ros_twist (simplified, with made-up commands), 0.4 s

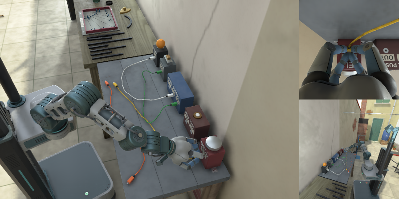R 520 -578 61, 74 -21 -64, 63 56 54, 9, tips 0 -19 156, 19 0 156, 0 9 153, -10 0 153. Camera 48 -985 990, 36 60 -71, 86 -52 0

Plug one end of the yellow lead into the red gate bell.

twist: {linear: {x: 0.025, y: -0.008, z: 0.001}, angular: {x: 0.00, y: 0.00, z: 0.00}}
gripper: {position: 0.000}
thumb: {thumb_x: 0.000, thumb_y: 0.019, thumb_z: -0.013}
index: {index_x: -0.029, index_y: 0.000, index_z: -0.022}
middle: {middle_x: 0.000, middle_y: -0.029, middle_z: -0.022}
ring: {ring_x: 0.029, ring_y: 0.000, ring_z: -0.023}
